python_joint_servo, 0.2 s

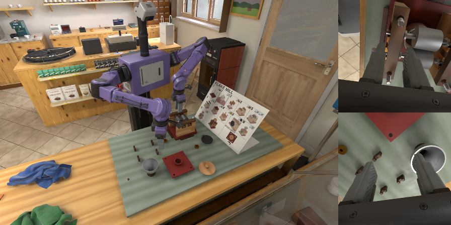R joints 107 42 71 74 71 105 -49, 600 -278 183, -1 0 -100, 72 -70 -1, 60. L joints 123 14 62 105 -39 -79 -6, 417 -2 161, 0 1 -100, 97 -25 0, 30. Torso joints 791. Base. Camera 1103 -638 816, -63 51 -59, 63 77 -1
right.servo_j([1.870, 0.730, 1.236, 1.294, 1.246, 1.833, -0.861])
right.gripper.move(0.060)
left.servo_j([2.155, 0.252, 1.077, 1.840, -0.684, -1.373, -0.101])
left.gripper.move(0.030)
torso.move(0.791)
base.move(0.000, 0.000, 0.000)

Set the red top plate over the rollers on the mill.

right.servo_j([1.732, 0.546, 1.260, 1.050, 1.268, 1.736, -0.860])
left.servo_j([2.249, 0.387, 1.095, 1.880, -0.577, -1.495, -0.146])
